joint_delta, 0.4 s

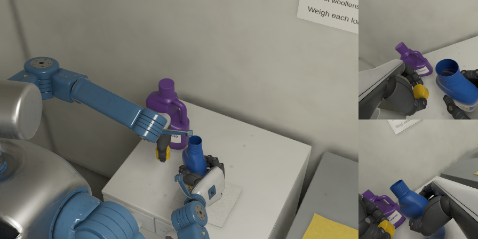R joints -13 42 -17 134 -5 -41 116, 614 -200 999, 56 72 -41, 79 -61 0, 59, tips 22 29 176, 30 110 178, 6 110 178, -17 106 173, -39 107 155. L joints 76 11 -88 113 44 -115 121, 603 -88 1033, 1 -2 -100, -88 -47 0, 40, tips 21 -33 177, 34 -93 178, 9 -95 178, -14 -61 79, -31 -59 72. Torso joints 472. Camera -392 -708 2354, 61 34 -71, 47 -88 -2

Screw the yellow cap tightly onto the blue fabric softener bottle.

R501502500502501497501485t500529493i499485498m500492498r500496499l500500500 L667443449436740490699485t504469492i497517495m500513496r499500500l501500501 T498
